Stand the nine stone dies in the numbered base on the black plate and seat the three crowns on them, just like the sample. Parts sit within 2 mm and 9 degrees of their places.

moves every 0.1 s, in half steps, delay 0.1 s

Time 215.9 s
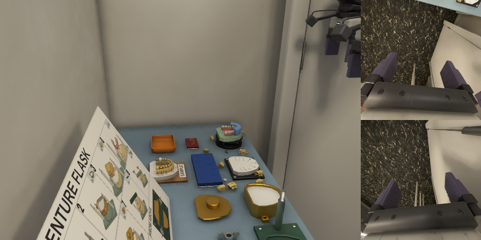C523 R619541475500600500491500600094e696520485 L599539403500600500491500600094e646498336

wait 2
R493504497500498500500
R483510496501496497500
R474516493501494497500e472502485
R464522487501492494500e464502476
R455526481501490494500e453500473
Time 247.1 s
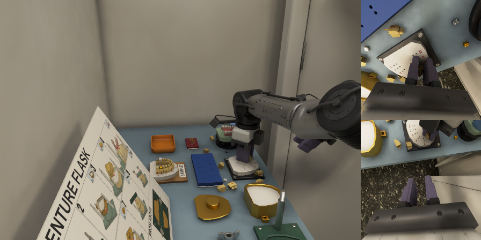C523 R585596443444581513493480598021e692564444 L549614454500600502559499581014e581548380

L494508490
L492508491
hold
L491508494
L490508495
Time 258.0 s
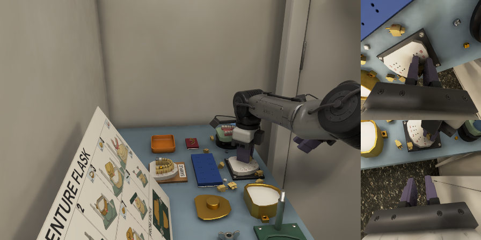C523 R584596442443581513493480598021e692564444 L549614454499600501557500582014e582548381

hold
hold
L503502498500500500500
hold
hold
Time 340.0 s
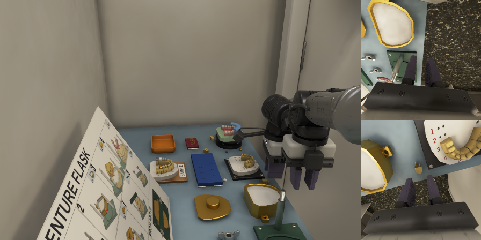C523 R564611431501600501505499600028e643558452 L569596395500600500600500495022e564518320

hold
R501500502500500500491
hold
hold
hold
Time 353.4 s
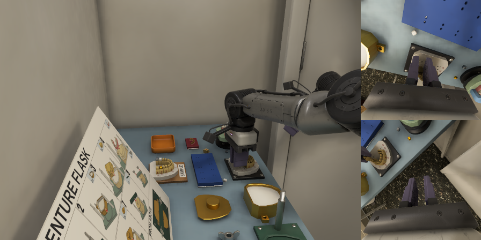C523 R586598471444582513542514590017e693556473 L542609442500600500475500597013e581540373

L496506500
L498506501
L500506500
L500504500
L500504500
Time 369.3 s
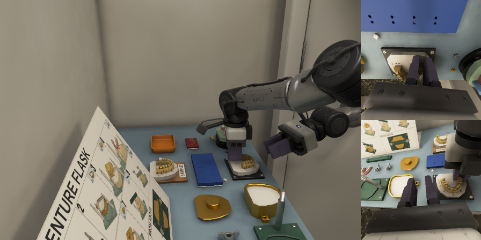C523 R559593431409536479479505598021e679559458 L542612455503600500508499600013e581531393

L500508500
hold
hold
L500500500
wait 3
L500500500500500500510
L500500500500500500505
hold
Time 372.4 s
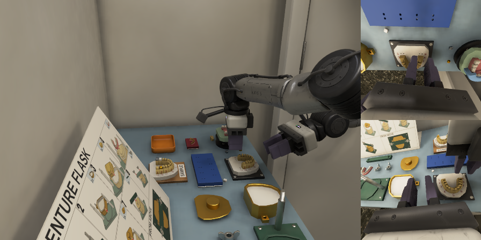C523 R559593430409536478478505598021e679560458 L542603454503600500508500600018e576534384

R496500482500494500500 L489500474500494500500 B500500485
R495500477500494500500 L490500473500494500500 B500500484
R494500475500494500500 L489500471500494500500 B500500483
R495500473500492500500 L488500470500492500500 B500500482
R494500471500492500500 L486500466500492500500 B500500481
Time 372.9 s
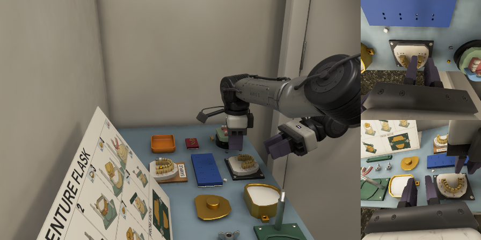C523 R559593430409536478478505598021e679560458 L542603454503600500508500600018e574536383

R492500472500492500500 L486500466500492500500 B500500480
R493500469500492500500 L487500464500492500500e488502465 B500500479
R494500468500490500500 L487500464500490500500 B500500478
R494498468500490500500 L483500461500490500500 B500500477
R493500469500490500500 L486502462500490500500 B500500476
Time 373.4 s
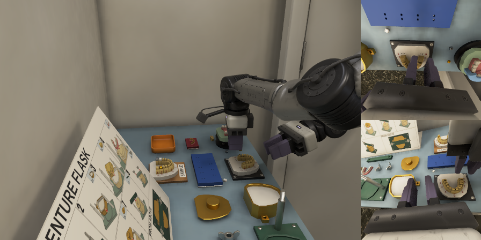C523 R559593430409536478478504597021e679560458 L541603454503600500507500600018e569537380

R493502466500490500500 L485500460500490500500 B500500476
R492500465500490500500 L484500458500490500500 B500500476
R491498463500490500500 L484500458500490500500 B500500476
R494500464500490500500 L485500457500490500500 B500500475
R494500464500490500500 L484500458500490500500 B500500475
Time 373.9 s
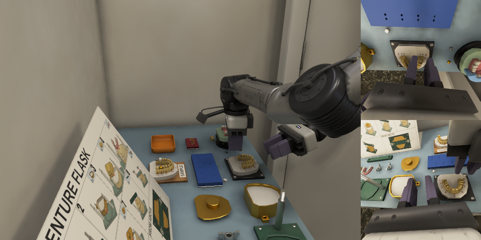C523 R558593430409536478478504597021e679561457 L541603454503600500507500600018e566539378

R492500465500490500500 L484502458500490500500 B500500475
R491500463500488500500 L484500458500490500500 B500500475
R492500465500488500500 L482500457500490500500 B500500474
R492500465500490500500 L484500458499490498500 B500500475
R492500465500490500500 L486500459499490498500 B500500476
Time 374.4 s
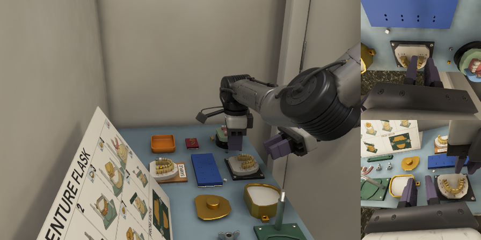C523 R558593430409536477477504597021e679561458 L541603454503600500507500600018e561540376

R492500465500490500500 L485500457500490500500e489498460 B500500476
R493500466500490500500 L485500460500490500500 B500500476
R493500466500490500500 L486500462500492500500 B500500477
R494500468500492500500 L487500464500492500500 B500500478
R495500470500492500500 L487500464500490500500 B500500478
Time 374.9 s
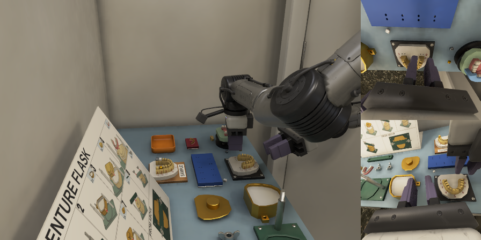C523 R558593429409536477477504597021e679560457 L541603453503600500507500600018e557540375

R494500471500492500500 L488500465500492500500 B500500479
R493500474500492500500 L486500466500492500500 B500500480
R495500473500492500500 L486500471500492500500 B500500481
R495500473500492500500 L488502470500492500500 B500500482
R494498475500492500500 L490500473500494500500 B500500484
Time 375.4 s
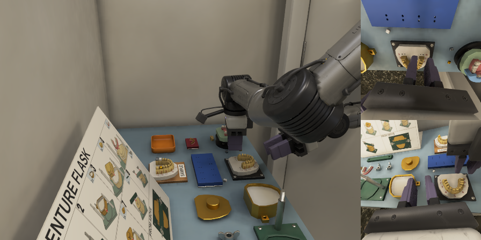C523 R559593429409536478478504597021e679560456 L541603454503600500507500600018e553540374

R495498480500494500500 L489500474500494500500 B500500485
R496500482500494500500 L490500476500494500500 B500500486
R497500480500494500500 L493500478500494500500 B500500487
R497500483 L493500481500496500500 B500500488
R496500486500496500500 L492500484500496500500 B500500490
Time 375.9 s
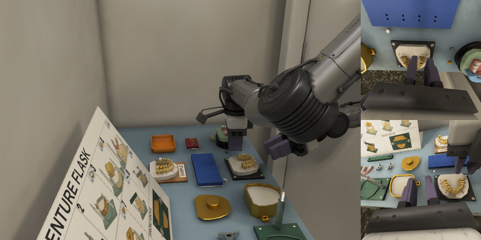C523 R559593429409536477477504597021e679560457 L541603453503600500507500600018e551540374

R497500488 L493500485 B500500491
R499500491500496500500 L497500488500498500500 B500500493
R499502491 L498500489500498500500 B500500494
R500502496 L497500492 B500500496
R500500496 L498500497 B500500497
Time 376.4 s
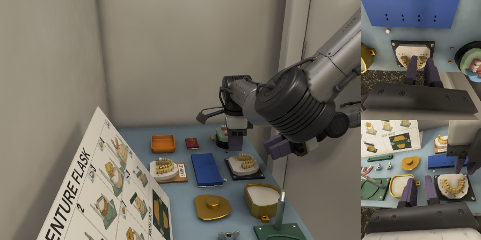C523 R559593429409536477477504597021e679559456 L541603453503600500507500600018e549539374

hold
R500500500
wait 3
R500498500 L500498500
Re504514500 Le496510498
Re506524499 Le492516495
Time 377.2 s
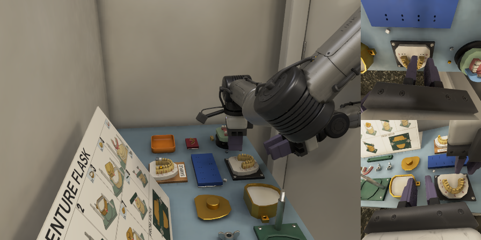C523 R559593429409535478478504597021e679559456 L541603453503600500508500600018e549539374

Re506530499 Le492520495
Re506530499 Le492522495
Re506536499 Le490526495
Re505540497 Le488528496
Re503542498 Le488530496
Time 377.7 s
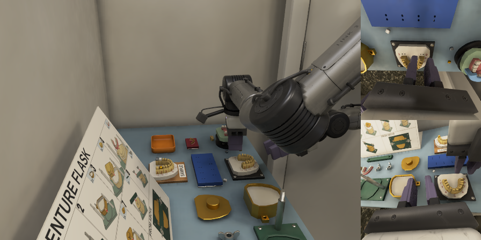C523 R559593429409536478478504597021e680567455 L541603453503600500508500600018e547545373

Re503542498 Le489532497
Re501542497 Le489532497
Re501542497 Le490532499
Re499540498 Le490530499
Re498538497 Le490528499
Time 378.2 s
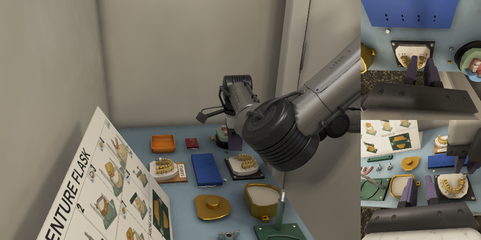C523 R559593429409536478478504597021e681578455 L541602453503600500508500600018e544553372

Re498534497 Le491526501
R500502500e499528498 Le493522500
Re497522499 L500502500e494516501
Le496512500
hold
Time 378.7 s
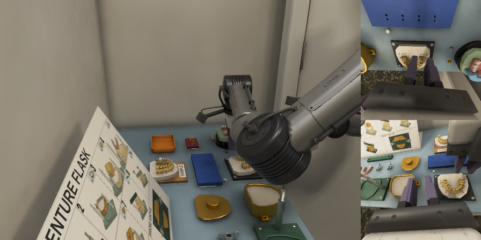C523 R559593429409536478478504597021e680587454 L541602453503600500507500600018e542559372

hold
hold
hold
L492492533500508500491
L482482570500522500500
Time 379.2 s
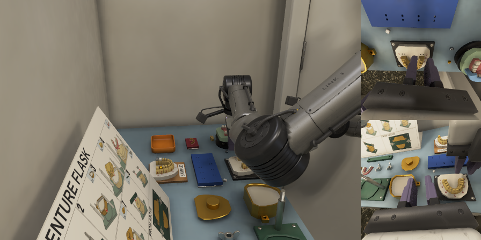C523 R559593429409535478478504597021e680588454 L541603453503600500508500600018e541560372

L475478600501542502500
L473482611501560502500
L473490611501576502500
L472496607503584501500
L475504600504586502500
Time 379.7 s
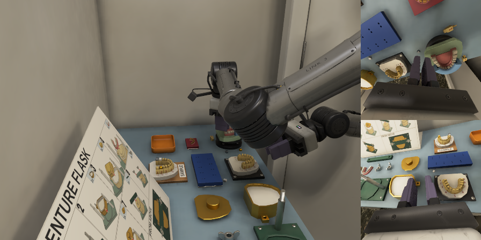C523 R559593429409535478478504597021e680588454 L534599481502600499556499583008e539554397

L477514595502586503500
L478530586502584503500
L481544575501578502500
L487554548501552502500
L495554522501524502500
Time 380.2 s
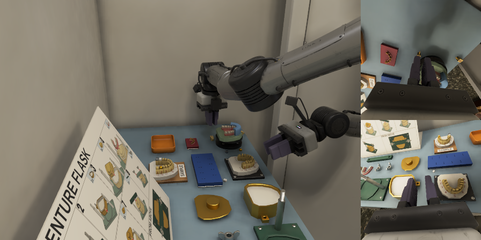C523 R559593429409535478478504597021e680588454 L528604502501600499596499529008e545545423

L498536504
hold
L500502500
hold
hold
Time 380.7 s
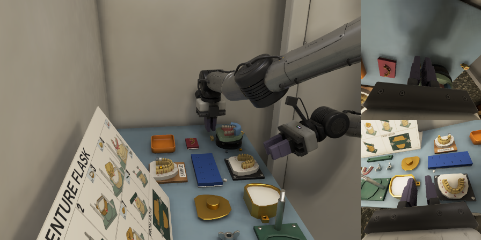C523 R558593429409535478478504597021e680588454 L528611505500600500598500518008e550545429

hold
hold
L500502500
L502502499
hold
hold
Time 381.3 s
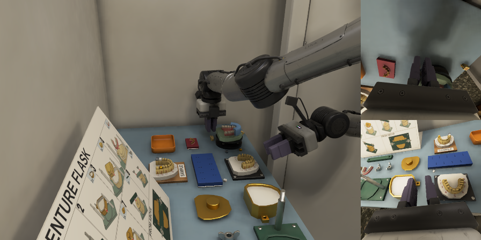C523 R559593429409536478478504597021e680588454 L528612505500600500598500519008e550545429

hold
L496502500
L494504499500498500500
L497508499
L499514498
L500520500
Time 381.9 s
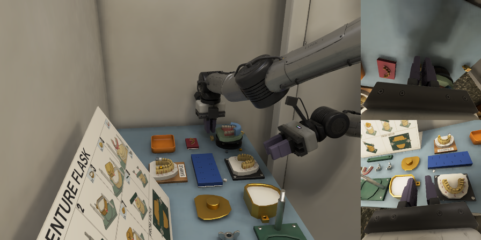C523 R559593429409535478478504597021e680588454 L527613504500600500598500519008e550545429

L500522500
L500518500
L500512500
L500508500
L500506500
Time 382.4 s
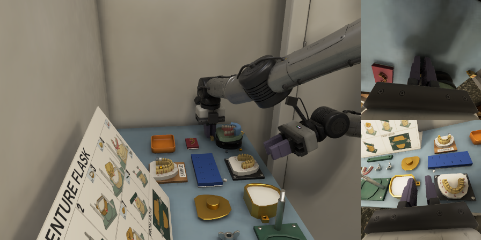C523 R559593429409535478478504597021e680588454 L527618504500600500598500519008e553546431

hold
hold
L500500500500500500492
hold
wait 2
L500498500
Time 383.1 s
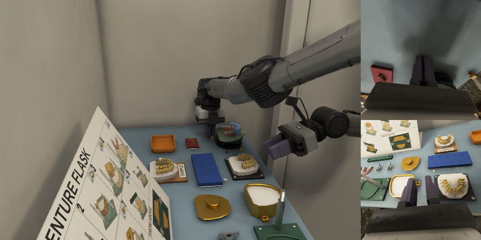C523 R559593429409535478478504597021e680588454 L527618504500600500598500519002e553546431

L500486500
L498472501
L498454501
L500442500
L499440498e468484480
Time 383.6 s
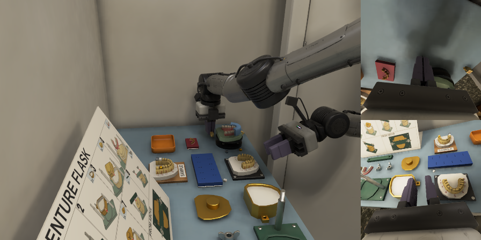C523 R559593429409536478478504597021e680588454 L527613505500600500598500519001e550545429

L500450500e474482488
L500470500
hold
hold
hold
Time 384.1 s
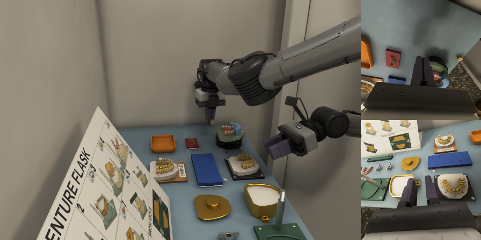C523 R559593429409536478478504597021e680588454 L527602504500600500598500519001e545542426

hold
R499500503 B500500501
R500500504500502500500 B500500503
R503500508 B500500506
R504500510500502500500 B500500508
R504500514500504500500 B500500510
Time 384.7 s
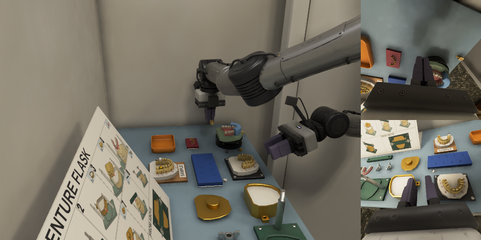C523 R559593430409536478478504597021e680588454 L527602504500600500598500520001e545542425

R504500518500506500500 B500500512
R505500520500506500500 B500500514
R505500523500506500500 B500500516
R506500525500508500500 B500500517
R505500527500508500500 B500500519
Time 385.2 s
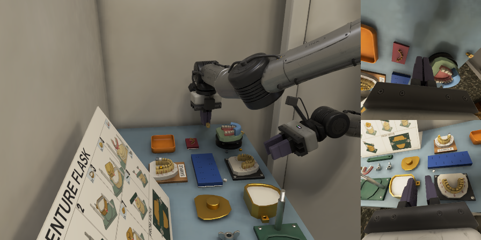C523 R559593430409536478478504597021e680588455 L522602497500600500597500525001e544542419

R507500526500508500500 B500500520
R506500529500508500500 B500500521
R507500531500510500500 B500500522
R508500532500510500500 B500500524
R508500532500510500500 B500500524
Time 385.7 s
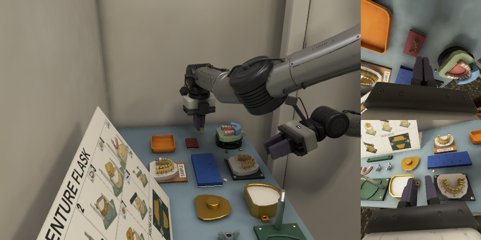C523 R559593430409536478478504597021e680589456 L516602486500600500595500532001e544542411

R510502534500510500500 B500500524
R510502534500510500500 B500500524
R510500534500510500500 B500500525
R508498532500510500500 B500500524
R507500531500508500500 B500500523
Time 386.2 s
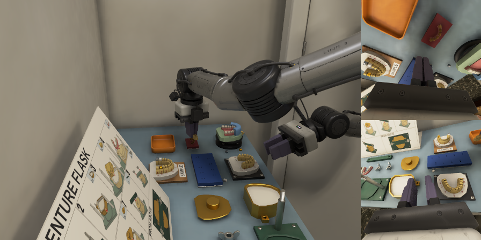C523 R559593430409535478478504597021e680589457 L509602473500600500591500540001e544542400

R507500531500508500500 B500500522
R507500531500510500500 B500500522
R506500529500510500500 B500500521
R506500525500508500500 B500500519
R506500525500506500500 B500500517
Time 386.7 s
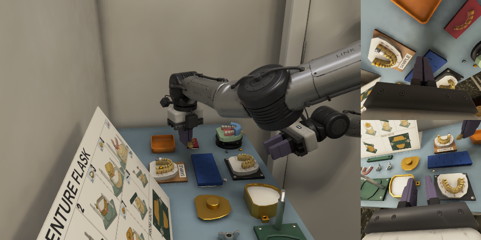C523 R559593429409536478478504597021e679589458 L504602460500600500588500548001e545542391

R505500523500506500500 B500500516
R505500520500506500500 B500500514
R505500516 B500500512
R504500514500504500500 B500500510
R500500512 B500500508
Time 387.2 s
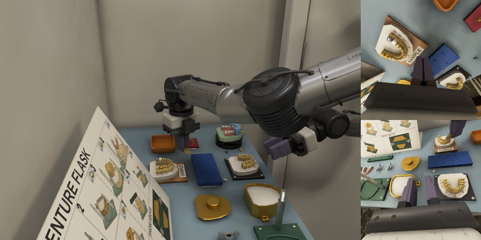C523 R559593429409536477477504597021e679589460 L501602451500600500585500553001e546542384

R501500506500502500500 B500500506
R500500504
hold
hold
hold
